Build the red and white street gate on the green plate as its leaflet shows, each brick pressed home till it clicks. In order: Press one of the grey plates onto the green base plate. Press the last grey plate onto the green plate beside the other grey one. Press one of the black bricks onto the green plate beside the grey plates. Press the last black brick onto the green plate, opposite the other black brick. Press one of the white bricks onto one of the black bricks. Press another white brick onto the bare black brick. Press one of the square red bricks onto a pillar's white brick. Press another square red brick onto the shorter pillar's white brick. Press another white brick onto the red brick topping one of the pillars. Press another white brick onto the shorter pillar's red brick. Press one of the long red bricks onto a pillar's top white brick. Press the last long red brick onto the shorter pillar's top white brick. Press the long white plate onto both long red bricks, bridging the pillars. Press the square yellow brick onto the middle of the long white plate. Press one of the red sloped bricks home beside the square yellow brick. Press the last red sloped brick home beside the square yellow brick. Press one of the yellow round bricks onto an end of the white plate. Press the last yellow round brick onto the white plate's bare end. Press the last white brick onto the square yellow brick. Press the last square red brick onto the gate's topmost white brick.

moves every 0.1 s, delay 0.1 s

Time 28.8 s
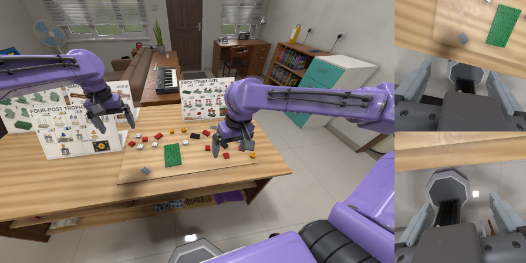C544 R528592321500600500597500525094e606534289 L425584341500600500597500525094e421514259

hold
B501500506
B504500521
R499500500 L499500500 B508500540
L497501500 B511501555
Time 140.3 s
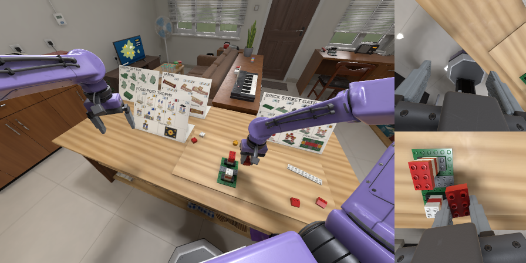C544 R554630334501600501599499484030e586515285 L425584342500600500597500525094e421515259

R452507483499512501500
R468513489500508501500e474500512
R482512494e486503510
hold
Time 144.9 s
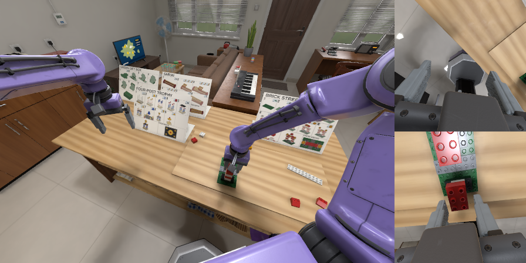C544 R540633328500600500596500473044e572512287 L425584341500600500597500525094e421515259

R524469500499487500500e537502474
R517486496496490500500e553523492
R514493499497493500500e579553503
R514494502499494499500e592576508
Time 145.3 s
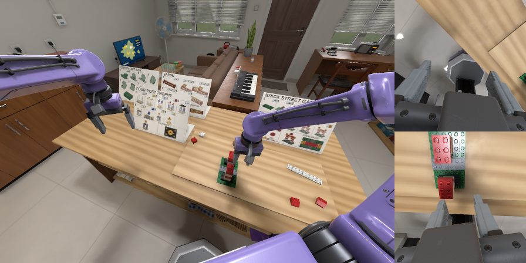C544 R547620328499600499599501489044e587512278 L425584342500600500597500525094e421515259

R517494505502496499500e583585505
R518494505503496499500e564581502
R517495504502497499500e546570498
R514495503501496499500e533560497
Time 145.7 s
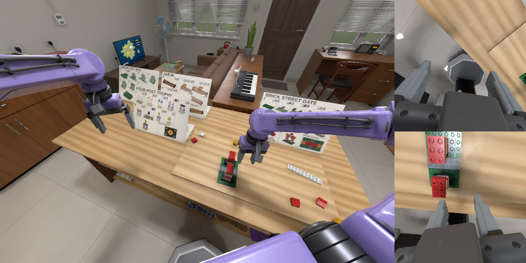C544 R552618328499600498600501495044e613535279 L425584342500600500597500525094e421515259

R514495502500496499500e524552496
R518495502500494499500e522558494
R530497502500491500500
R543499503500487500500e517600483
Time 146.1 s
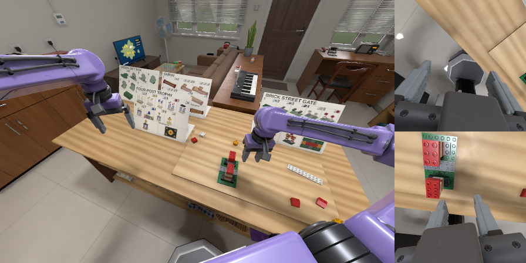C544 R557616329500600499600500499044e623553278 L425584342500600500597500525094e421515259

R555503504500483500500e510600475
R567509505500479499500e504581467
R577515504500477499500e502558459
R583520504500475498500e502539456
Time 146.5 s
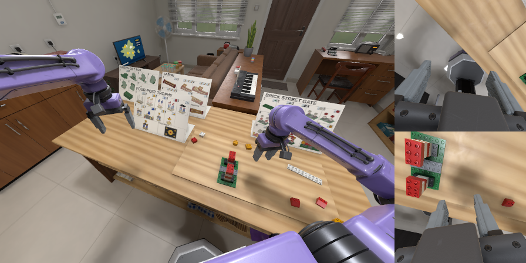C544 R571617331498600499599502516044e627583271 L425584342500600500597500525094e421515259

R585523503500474498500e500527460
R585527504500473498500e499521464
R583530504500473498500e496521472
R582533504500473499500e494521478
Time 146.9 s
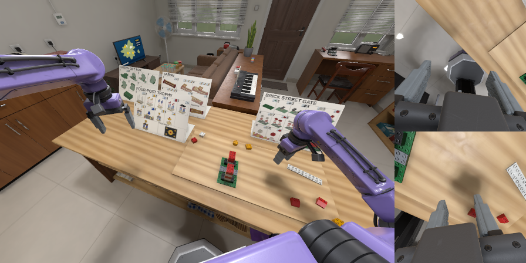C544 R593622332499600500592501538044e627595259 L425584342500600500597500525094e421515259

R581534504500473499500e494518485
R580536504500473499500e493517492
R576537504500474499500e495512497
R568535503500476499500e495511502
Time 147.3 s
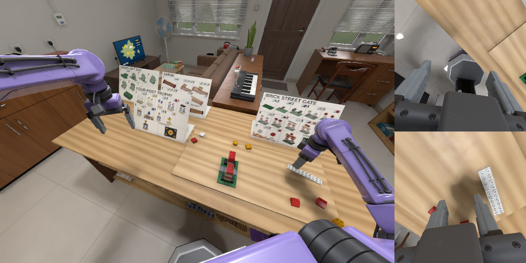C544 R621633334499600499576501566044e625601253 L425584342500600500597500525094e421515259

R557531503501480499500e498504503
R544523503501487499500e500499503
R532517502
R519509502501497498500
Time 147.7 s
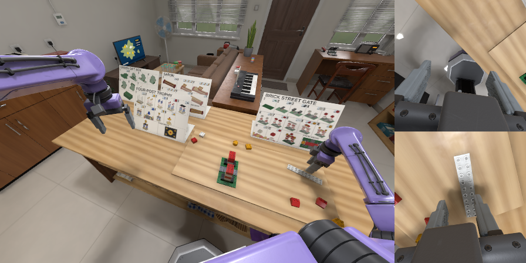C544 R640644334499600499559502581044e624603254 L425584342500600500597500525094e421515259

hold
hold
hold
hold
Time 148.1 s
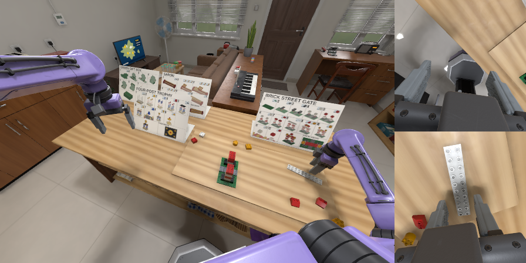C544 R644646335500600500557500582044e624602254 L425584342500600500597500525094e421515259

R498517502500501500500
R496532504500502500500
R495543504
R497540502e499504499
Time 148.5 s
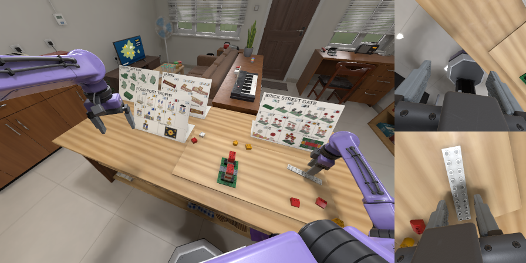C544 R644651336500600499558500581044e624603255 L425584342500600500597500525094e421515259

R498531501501501500500
R500520500
R500511500
hold
